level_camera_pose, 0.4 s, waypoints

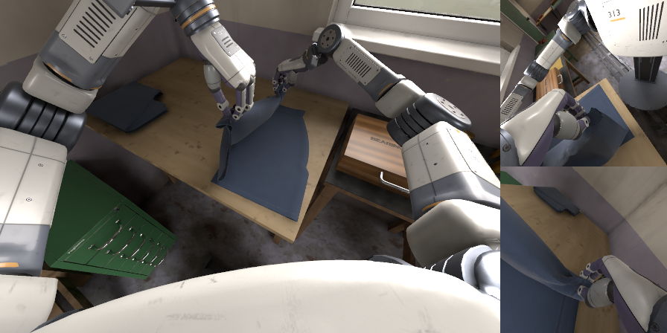R 120 367 632, -12 99 7, -84 -14 53, 1, tips 19 47 121, 24 63 126, 4 62 126, -12 56 122, -28 57 109. L -47 220 299, -13 99 6, -89 -15 43, 0, tips 18 -49 120, 16 -62 126, 4 -54 124, -12 -52 122, -27 -53 110. Base. Head -9 54. Camera 469, 0 81 59, 100 0 0
R530592408488599507416486553001t500500500i500500500m500500500r500500500l500500500 L488555325487599506411485543000t500500500i500500500m500500500r500500500l500500500 B500500500 E500500

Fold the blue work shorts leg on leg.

R529592409489599507416487553000t501526485i497477491m500489495 L487555325487599506411486543000t502475485i504525490m501508496 B500499500 E501500
